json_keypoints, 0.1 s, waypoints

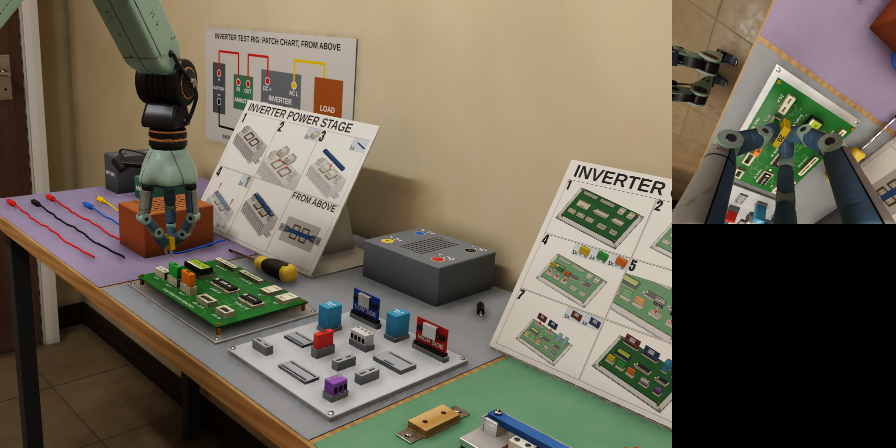R 436 249 93, 0 -1 -100, 100 4 0, 3, tips 0 -13 146, 6 6 145, -4 6 144. Base. Camera -107 -766 451, 64 72 -28, 75 -65 5
{"arm": {"points": [435.7, 249.7, 212.7, 424.0, 248.1, 92.8, 447.0, 249.0, 92.7], "thumb": [0.0, -13.1, 145.9], "index": [5.7, 5.7, 144.9], "middle": [-4.5, 5.7, 144.3]}, "base": [0.0, 0.0, 0.000]}

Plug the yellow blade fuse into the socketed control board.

{"arm": {"points": [434.5, 264.2, 193.0, 412.9, 264.1, 72.9, 456.5, 263.9, 73.0], "thumb": [0.0, 12.2, 129.5], "index": [-19.7, -11.8, 121.5], "middle": [20.2, -12.4, 121.5]}, "base": [-0.6, -0.2, 0.000]}
